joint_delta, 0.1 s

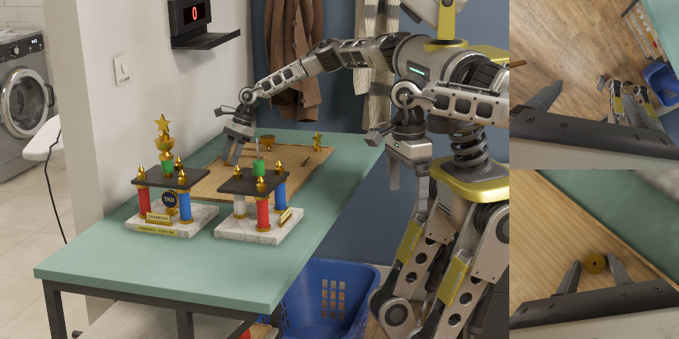R joints 63 74 -92 55 -58 44 -50, 457 -591 23, 41 11 -91, 26 -96 0, 50. L joints 120 88 -109 128 97 -98 40, 308 350 229, 0 0 -100, 0 -100 0, 110. Torso joints 415. Base. Camera 937 1616 793, -23 -91 -34, -96 26 -5

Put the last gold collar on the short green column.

R500500500500500500500460 B500500500
